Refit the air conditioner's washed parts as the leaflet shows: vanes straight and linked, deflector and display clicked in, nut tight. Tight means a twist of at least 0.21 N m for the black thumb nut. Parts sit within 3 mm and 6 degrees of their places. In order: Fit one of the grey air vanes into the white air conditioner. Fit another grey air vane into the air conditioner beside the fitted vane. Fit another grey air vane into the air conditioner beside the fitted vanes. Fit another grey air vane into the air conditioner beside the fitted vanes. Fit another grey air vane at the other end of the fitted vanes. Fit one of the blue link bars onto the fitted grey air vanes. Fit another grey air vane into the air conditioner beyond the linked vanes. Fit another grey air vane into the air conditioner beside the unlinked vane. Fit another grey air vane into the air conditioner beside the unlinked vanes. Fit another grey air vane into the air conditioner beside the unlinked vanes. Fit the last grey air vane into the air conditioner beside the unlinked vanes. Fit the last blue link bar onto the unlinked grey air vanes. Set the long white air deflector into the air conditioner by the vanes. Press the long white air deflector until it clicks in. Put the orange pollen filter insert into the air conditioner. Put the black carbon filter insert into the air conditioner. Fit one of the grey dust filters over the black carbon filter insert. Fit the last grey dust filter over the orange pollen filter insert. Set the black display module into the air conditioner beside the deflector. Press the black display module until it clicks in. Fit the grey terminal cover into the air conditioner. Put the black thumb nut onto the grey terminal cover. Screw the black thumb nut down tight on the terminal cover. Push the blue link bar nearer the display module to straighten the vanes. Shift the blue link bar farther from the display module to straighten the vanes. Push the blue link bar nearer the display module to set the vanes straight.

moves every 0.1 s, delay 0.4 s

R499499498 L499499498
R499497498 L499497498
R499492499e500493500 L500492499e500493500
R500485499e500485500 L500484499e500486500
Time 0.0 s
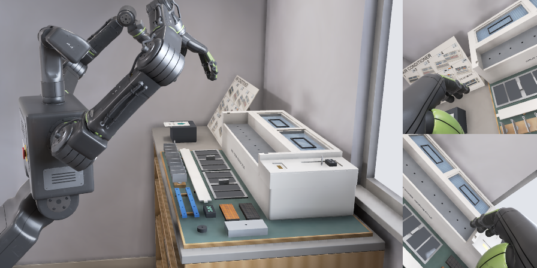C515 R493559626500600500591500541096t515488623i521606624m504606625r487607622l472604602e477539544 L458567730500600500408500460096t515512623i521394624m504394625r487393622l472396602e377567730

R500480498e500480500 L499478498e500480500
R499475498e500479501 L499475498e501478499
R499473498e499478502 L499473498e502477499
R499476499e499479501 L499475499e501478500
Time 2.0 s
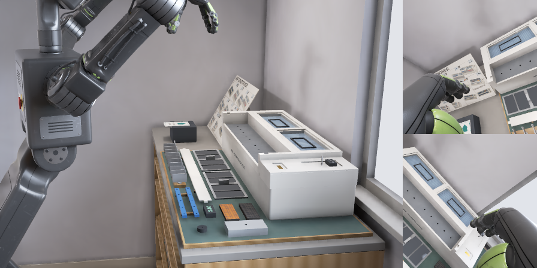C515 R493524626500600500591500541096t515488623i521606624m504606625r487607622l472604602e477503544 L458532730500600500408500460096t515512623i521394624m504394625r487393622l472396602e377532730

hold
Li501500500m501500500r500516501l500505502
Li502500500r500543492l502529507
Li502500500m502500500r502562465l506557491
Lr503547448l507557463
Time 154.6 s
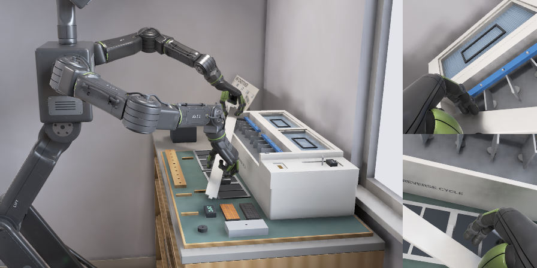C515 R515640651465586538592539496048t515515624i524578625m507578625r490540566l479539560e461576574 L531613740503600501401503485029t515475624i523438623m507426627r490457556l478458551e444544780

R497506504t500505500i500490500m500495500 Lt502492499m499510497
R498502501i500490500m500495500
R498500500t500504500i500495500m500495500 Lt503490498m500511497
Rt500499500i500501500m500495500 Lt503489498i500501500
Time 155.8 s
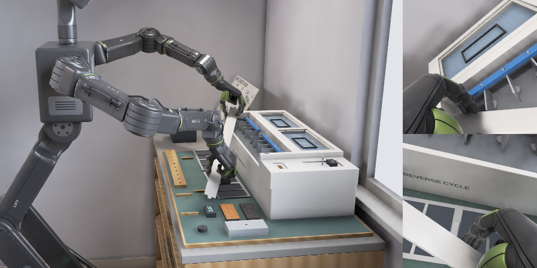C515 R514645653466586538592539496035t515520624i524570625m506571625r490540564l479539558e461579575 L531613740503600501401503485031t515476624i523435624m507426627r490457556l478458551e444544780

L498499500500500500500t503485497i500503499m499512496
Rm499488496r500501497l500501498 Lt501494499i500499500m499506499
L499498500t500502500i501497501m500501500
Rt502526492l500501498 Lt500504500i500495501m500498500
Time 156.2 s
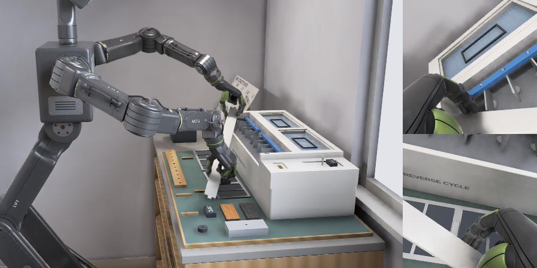C515 R514645653466586538592539496034t515521624i524570625m507570625r490540561l479540555e461579575 L531613740503600501401503485030t515476624i523435624m507426627r490457556l478458551e444544780

L499497500t500505500i500494500m500495499
Rt502526493i498485496m500489496r499501499l500501498 Lt500510500i500488501m500491499r500502502l500501501
Lt500508500i500489501m500495499r500501504l500502505
L500499503502502504500i500492501m499499499r500503505l500501503
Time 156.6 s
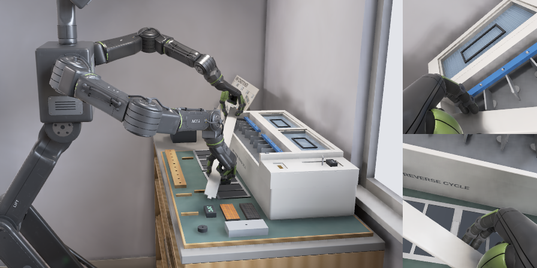C515 R514645653466586538592539496034t515521624i524570626m506570625r490541558l479541553e461579575 L531613740503600501401503485032t515477624i523435624m507425627r490457556l478458551e444544780

Rr500502499 L502499505505506508500i500496500r500501506l501501505
Rt503525493i499486496 L503499506507508511500l501501504
L503499505508508511500r500499503
L503498505509507511500r500500502
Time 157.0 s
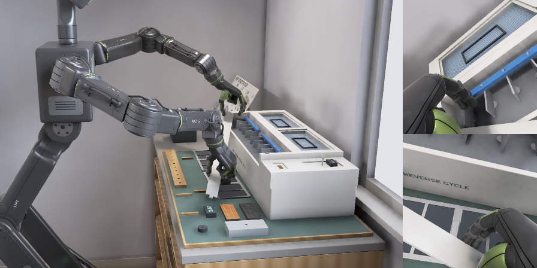C515 R514645653466586538592539496034t514521624i523570625m506570625r490541557l478542551e461579575 L531612740503600501401503485049t514485624i523424625m507418626r490459558l478459553e444544780

L502499506509507511500t501497500i500502500m500502500r500500502l500500501
L502499506509508511500t501495500r500500501
L502499506509508510500t500499500i500501500m500501500
L502499506509508510500t500499500m500501500
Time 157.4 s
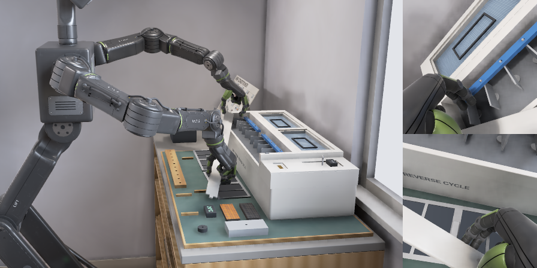C515 R514645653466586538592539496034t514521624i524570625m507570625r490543556l478542551e461579575 L533612743487598513401487495053t514487624i523420625m506419625r490459565l479461558e448544775

L502500506510508510500t500501500
L501500504507505507500
L499499502503502502500
hold
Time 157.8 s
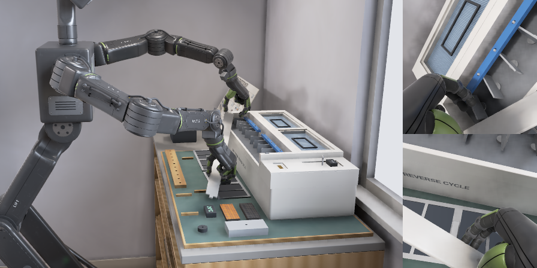C515 R514645653466586538592539496034t514521624i524570625m507570625r490543556l478542551e461579575 L534612746473592528404471504048t515484624i523422625m506421625r490460566l478461559e453546766

hold
hold
hold
hold
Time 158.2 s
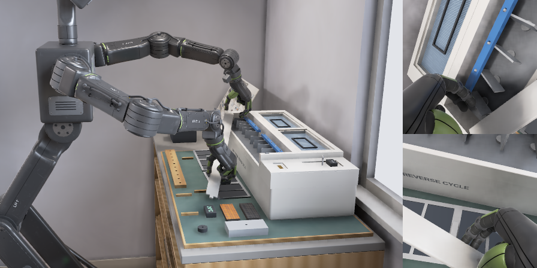C515 R514645653466586538592539496034t514521624i524570625m507570625r490543556l478542551e461579575 L534612748468587537407463507048t515485624i523422625m506421625r490460566l478461559e457548760

L498499501
Rt504525494
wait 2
L497499502498499500500
L495499504496498500500
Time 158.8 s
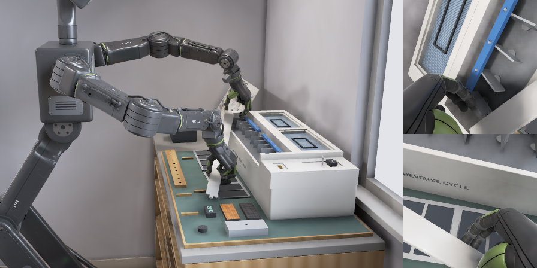C515 R514645653466586538592539496034t514521624i524570625m507570625r490543556l478542551e461579575 L534612748468587538407463507048t515485624i523422625m506421625r490460566l478461559e456547760

L495499506495497500500e498499505
L495499506495497500500
L495499505494497500500
L494500505494497500500
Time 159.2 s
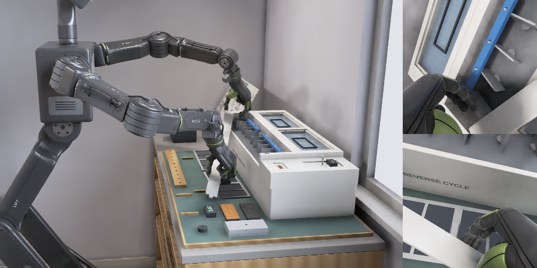C515 R514645653466586538592539496035t515520624i524569625m507570625r490543556l478542551e461579575 L534612748468587537407463507048t515485624i523422625m506421625r490460566l478461559e456547761

Rt504526493i498487497m499490497 L495500505495496500500
L495501505495497499500
L494505504497498499500
L494509504499499500500t500494500i500506500m500506500
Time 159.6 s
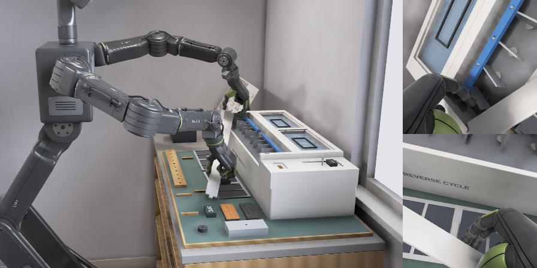C515 R514645653466586538592539496035t515520624i524569625m507570625r490543556l478542551e461579575 L532612750467590528407464506048t515485624i523422625m506422625r490460566l478461559e454547764

L495507502t500497500i500501500m500501500
L497503501t501489499i500505500m500505499r500500498l500500499
Lt500496500i500505500m500505500r500500501l501500500
Lt500497500m500504500r500500501
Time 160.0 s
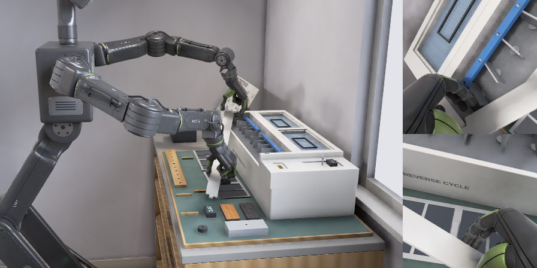C515 R514645653466586538592539496035t515520624i524570626m506570625r490543556l478542551e461579575 L531614752466592521406465504048t515485624i523422625m506422625r490460566l478461559e452547769

Lt500496500i500502500m500501500r500500501
Lt501485497i499505499m500505498r500500497l500500498
Lt502475493i499510497m500509496
Lt502475493i499512497m500511496r500500497l500500497
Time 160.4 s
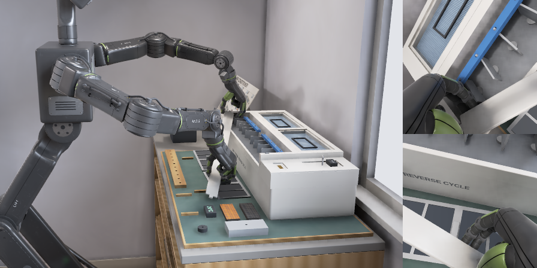C515 R514645653466586538592539496035t515521624i524570626m506570625r490543556l478542551e461579575 L530616752466592520407464504037t516478624i523426625m506426625r490460565l479461559e452548770

Lt502475493i499514497m500513497r500500497
Lm499513497r500500497l501499498
Lr500500497l501499498
Lr500500497l500499498
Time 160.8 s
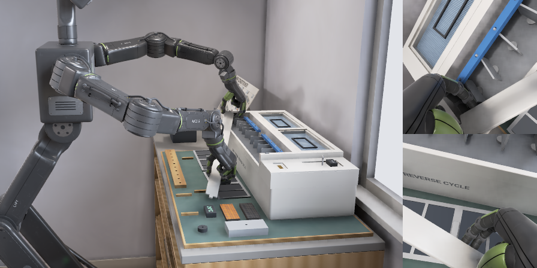C515 R514645653466586538592539496035t515521624i524570626m506570625r490543556l478542551e461579575 L530616752466592520407464504035t516477624i523427625m506427625r490460564l479461557e452548770

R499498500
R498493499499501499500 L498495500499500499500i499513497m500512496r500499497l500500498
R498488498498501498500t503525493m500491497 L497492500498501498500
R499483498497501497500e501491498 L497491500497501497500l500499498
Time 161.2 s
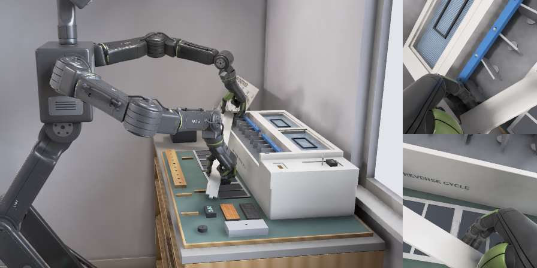C515 R514645653466586538592539496035t515521624i524570626m506570625r490543556l478542551e461579575 L530616752466592520407464504034t515477624i524428625m506428625r490460560l479460554e452548770

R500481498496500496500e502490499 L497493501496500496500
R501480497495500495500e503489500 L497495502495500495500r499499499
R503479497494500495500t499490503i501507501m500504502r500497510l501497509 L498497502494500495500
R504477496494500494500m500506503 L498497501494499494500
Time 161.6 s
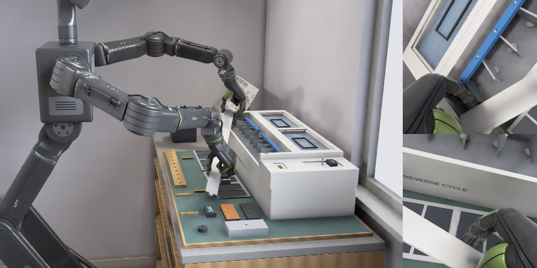C515 R514643653467587537593537495035t515521624i524570626m506570625r490543556l478542551e461578574 L530615752467592519406466505034t516477624i524428625m506428625r490459557l479460552e451548771

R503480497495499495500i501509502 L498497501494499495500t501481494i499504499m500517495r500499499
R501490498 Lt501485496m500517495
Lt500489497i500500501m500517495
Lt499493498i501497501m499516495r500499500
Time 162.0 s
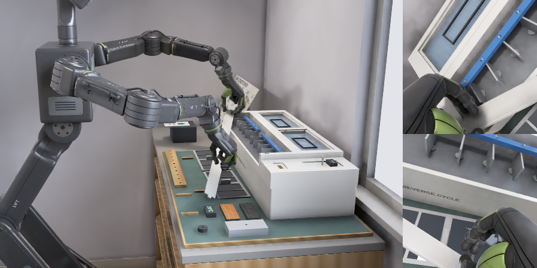C515 R515635651474591531595530492006t517541620i522559623m506563623r490542558l479540553e461573574 L529613752474596513404473507023t516470623i523438623m506425626r490458556l478458551e448547776

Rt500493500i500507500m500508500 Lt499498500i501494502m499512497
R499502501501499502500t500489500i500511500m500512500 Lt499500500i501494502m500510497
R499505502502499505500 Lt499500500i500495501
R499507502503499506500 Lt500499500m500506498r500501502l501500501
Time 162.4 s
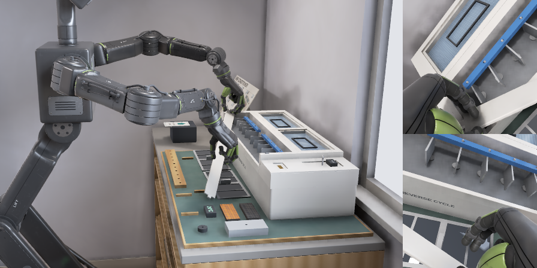C515 R517630650478594526596525491028t515525624i524568625m506568625r490540566l479539560e462571574 L529612752478597508403477508020t517468623i522441623m507424627r490457556l478458551e445548779

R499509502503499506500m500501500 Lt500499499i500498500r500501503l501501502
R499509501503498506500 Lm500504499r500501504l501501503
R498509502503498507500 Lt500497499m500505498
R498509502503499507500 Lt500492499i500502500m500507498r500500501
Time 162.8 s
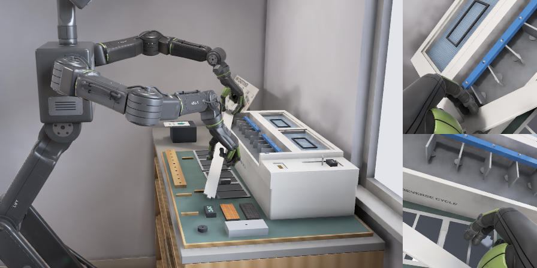C515 R517632650473592528595531493049t515515624i524579625m506579625r490540566l479539560e462572574 L529613752478597508403477508028t516473624i523434625m507427626r490457556l478458551e446548779

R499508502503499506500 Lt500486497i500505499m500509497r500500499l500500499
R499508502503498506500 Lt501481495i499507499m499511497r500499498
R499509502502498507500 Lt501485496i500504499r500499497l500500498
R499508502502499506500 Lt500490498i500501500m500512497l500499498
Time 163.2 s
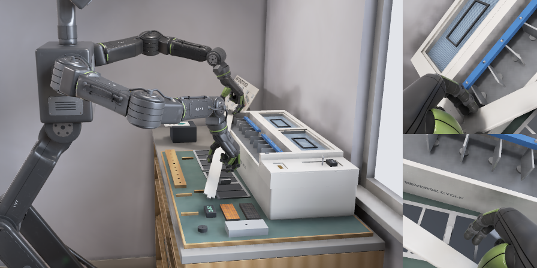C515 R516635651464588531592539497050t515514624i524579625m506580625r490540566l479539560e463574576 L529613752478597508403477508029t516474624i523433625m506428626r490458560l479459554e445548779

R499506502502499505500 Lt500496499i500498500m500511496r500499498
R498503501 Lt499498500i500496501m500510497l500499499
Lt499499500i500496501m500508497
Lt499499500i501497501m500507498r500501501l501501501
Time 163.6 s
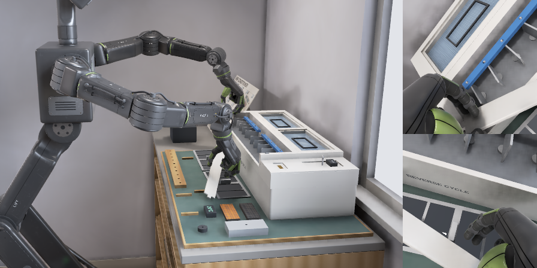C515 R516640652454582533587549500050t515514624i524579625m506579625r490540566l479539560e464576579 L529613752478597508403477508023t516470623i523439624m506425627r490457558l479459553e445548779

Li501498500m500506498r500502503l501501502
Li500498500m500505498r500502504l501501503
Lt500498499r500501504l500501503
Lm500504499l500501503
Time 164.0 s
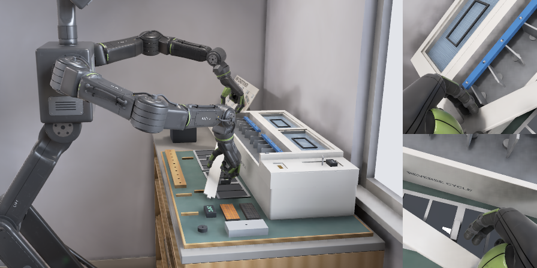C515 R515641653450580534585552502050t515514624i524579625m506579625r490540566l479539560e465578580 L529613752478597508403477508027t515474625i523435625m506427626r490457556l478458551e445548779

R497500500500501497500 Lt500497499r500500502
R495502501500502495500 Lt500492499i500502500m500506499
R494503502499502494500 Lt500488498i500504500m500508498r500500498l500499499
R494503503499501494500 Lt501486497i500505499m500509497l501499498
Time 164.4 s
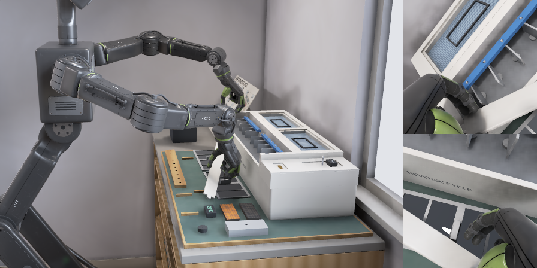C515 R515641653450580534585552502050t515514624i524579625m506579625r490540566l479539560e465578580 L529613752478597508403477508030t515475625i523433625m506428626r490459561l479460555e445548779

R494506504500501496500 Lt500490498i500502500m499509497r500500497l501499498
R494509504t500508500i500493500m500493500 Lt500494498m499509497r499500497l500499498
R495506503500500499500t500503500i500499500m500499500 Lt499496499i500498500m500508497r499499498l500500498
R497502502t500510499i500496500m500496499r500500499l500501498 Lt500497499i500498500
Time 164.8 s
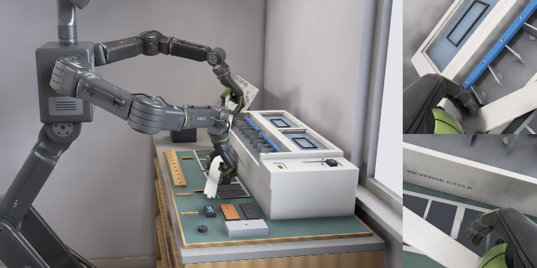C515 R514643653457583535589546500050t515514624i524579625m506579625r490540566l479539560e463578578 L529613752478597508403477508026t516473624i523436625m507427627r490459561l478460556e445548779

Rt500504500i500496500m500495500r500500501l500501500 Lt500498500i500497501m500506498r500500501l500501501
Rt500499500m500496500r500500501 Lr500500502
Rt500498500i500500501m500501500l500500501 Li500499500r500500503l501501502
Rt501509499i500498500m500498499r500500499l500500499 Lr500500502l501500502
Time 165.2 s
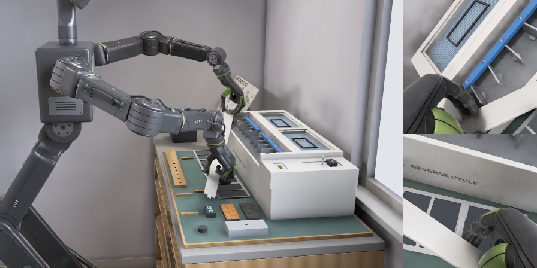C515 R512646655459584535590544499042t515519624i524575625m506576625r490540566l479539560e463579577 L529613752478597508403477508026t515473624i523437625m506427626r490459558l478459553e445548779

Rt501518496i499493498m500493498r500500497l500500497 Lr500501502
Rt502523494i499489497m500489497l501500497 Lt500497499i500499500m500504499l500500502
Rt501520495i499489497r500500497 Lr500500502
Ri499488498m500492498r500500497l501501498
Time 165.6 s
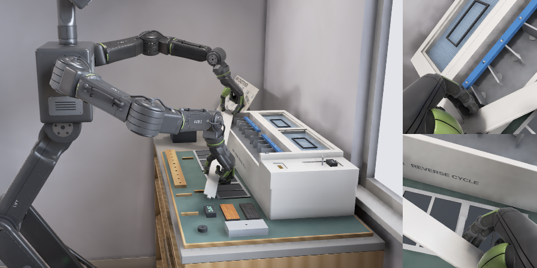C515 R512646655459584535590543499039t515519624i524573626m506573625r490540566l479539560e463580577 L529613752478597508403477508029t515475625i523434625m506428626r490459560l478460554e445548779

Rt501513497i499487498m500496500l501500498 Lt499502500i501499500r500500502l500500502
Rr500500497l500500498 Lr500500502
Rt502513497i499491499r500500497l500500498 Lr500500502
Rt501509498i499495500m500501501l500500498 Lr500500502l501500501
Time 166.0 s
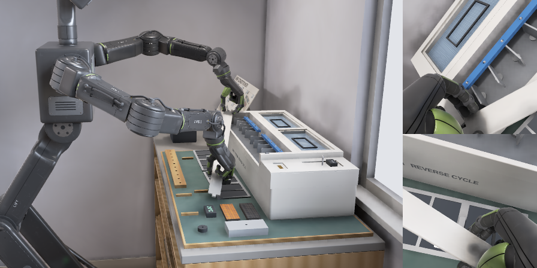C515 R512646655459584535590544499020t515532622i523569624m506564622r490540563l479540556e463579577 L529612752478597508403477508025t516472624i523433625m506432625r490459563l478460557e445548779

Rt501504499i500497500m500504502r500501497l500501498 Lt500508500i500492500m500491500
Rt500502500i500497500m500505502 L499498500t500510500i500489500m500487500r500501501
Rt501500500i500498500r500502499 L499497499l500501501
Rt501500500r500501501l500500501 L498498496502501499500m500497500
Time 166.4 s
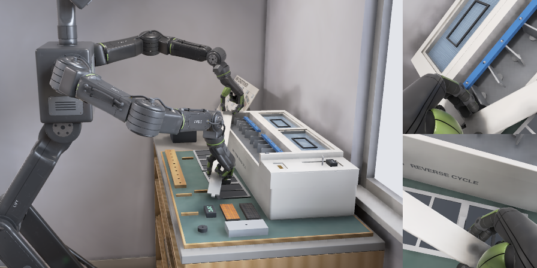C515 R512646655459584535590544499020t515530623i523568625m506562623r490540559l479540554e463579577 L529612752478597508403477508027t515474624i524432625m506432625r490459565l478460559e445548779

Ri500499500m500502500r500501502l500500502 L497500494503501498500
Rt499500500r500500503l500499503 L497500492504501497500
Rr500499503l501499503 L497500492504501497500
Rr500499503 L497501492504501498500
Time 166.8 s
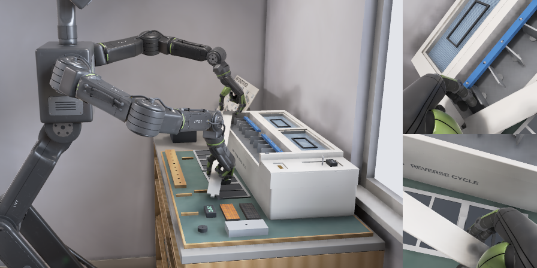C515 R512646655459584535590544499025t515528624i524569626m506566625r490541557l479541552e463579577 L529612752478597508403477508047t515483624i524422625m506420625r490460566l479461560e446547779

Rl500500502 L497502492504501498500
Rt501500500r500500502 L497501491504501497500
L496501492504501497500
Rl501500501 L496501492504501498500
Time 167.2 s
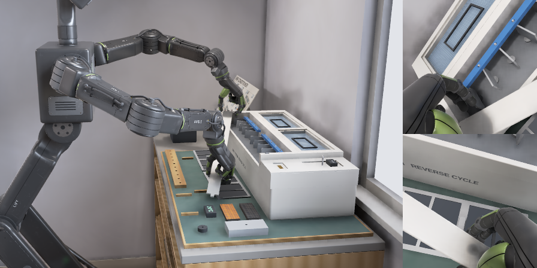C515 R512646655459584535590543499027t515526624i524569626m506568625r490541561l479540555e463579577 L529613749482597514402480508048t515484624i524422625m506421625r490460566l479461560e446546779

Rr500500501 L497501492504501498500
L497501492504501497500
L497502492505501497500
L497501493504501498500
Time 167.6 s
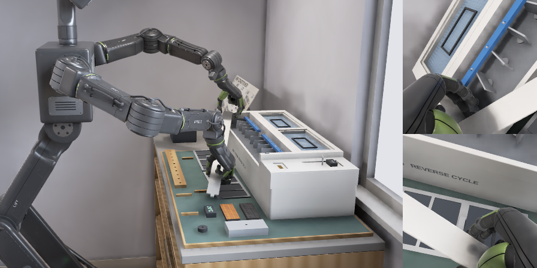C515 R512646655459584535590544499028t515526624i524569626m506568625r490541563l478540557e463579577 L528614746485597520402483509048t515484624i524422625m506421625r490460566l479461560e446545778

Ri500500499l500499501 L497501493503500498500
L498501497502500499500
Rt499500500 L498501499
Rm500501500 L498501501
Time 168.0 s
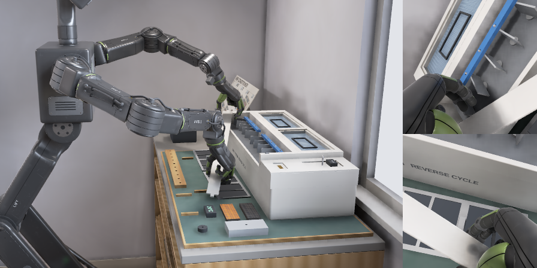C515 R512646655459584535590543499028t515526624i524569626m506568625r490541564l479540558e463579577 L527615742489596527401486509048t515484624i524422625m506421625r490460566l479461560e447544776

Rt500499500i500500501r500500502l500500501
Rt500499500
hold
hold
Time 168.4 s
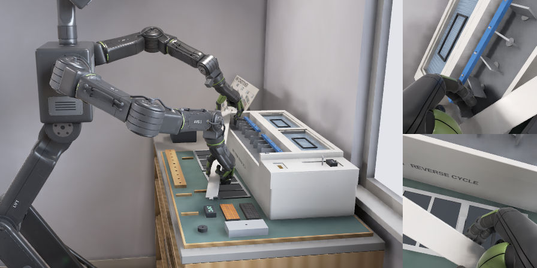C515 R512646655459584535590543499028t515526624i524569625m506568625r490541564l479539558e463579577 L527615741490595529401487509048t515484624i524422625m506421625r490460566l479461560e448543774

R499498500t500493500i500506500m500507501 Lt500503500i500498500m500498500
Rt500488500i500511500m500511501 L499499500500500499500
Rm500510500 L498499501500501497500e500498500
R499498500 L497500501500501496500
L497500501500501495500
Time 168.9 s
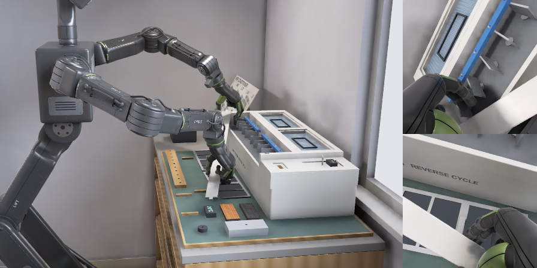C515 R512646655459584535590543499029t515525624i524569626m506569625r491541566l479539559e463579577 L527616741490595529401487509048t515484624i524422625m506421625r490460566l479461560e448544774

R499499499 L496501501500502495500
R498500496499501495500 L496501501500502494500
R497501494499503491500e494497491 L497501501500501494500
R496501493499503489500 L497500501500501495500
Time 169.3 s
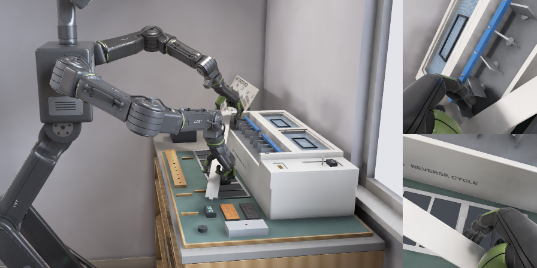C515 R512646655459584535590543499051t515514624i524580626m506580625r491541566l479539559e463579577 L527616741494595529401491510052t515487624i524420625m506420625r490460566l479461560e447543775

R496500492498503489500 L496500500499502495500
R496501492498503489500 L496501500499502495500
R497501493498503489500 L497502501500501495500
R496501493498503489500 L497502501500501494500
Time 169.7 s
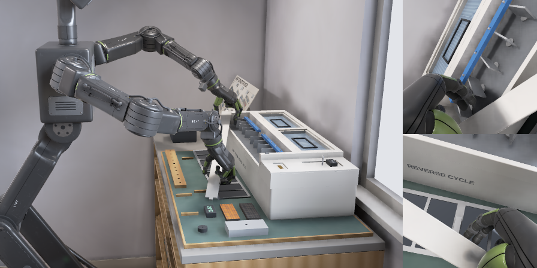C515 R512647653466587535593537497052t515513624i524580626m506581625r491541566l479539559e461579575 L526617741503595530401499513052t515487624i524420625m506420625r490460566l479461560e445543778

R496501493499503489500 L497501501500502494500
R496501493499503489500 L497501501500502495500
R496501493498503489500 L497500500500502495500
R497501492498503489500
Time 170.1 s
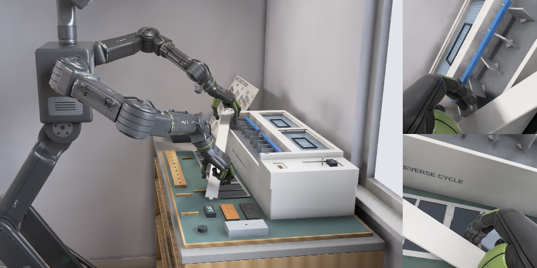C515 R512647650481592534597523492052t515513624i524580626m506581625r491541566l479539559e457579570 L525617741509595529401505515052t515487624i524420625m506420625r490460566l479461560e444545781

R497502492498503489500 L498499501
R496502493498503489500
R496502494498502490500
R497501496499502493500
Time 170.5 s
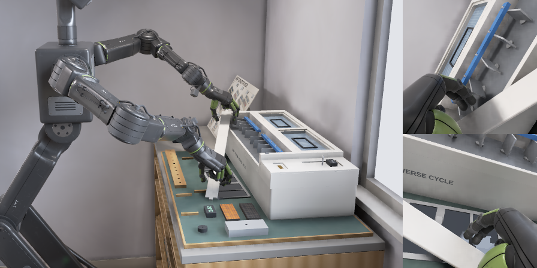C515 R511648646498595532599506488052t515513624i524580626m506581625r491541566l479539559e452582567 L525618741518594529402513517052t515487624i524420625m506420625r490460566l479461560e442547784

L499499500
hold
hold
R500500500500499503500t500502500i500499499 L500500501500499502500t500499500e503497496
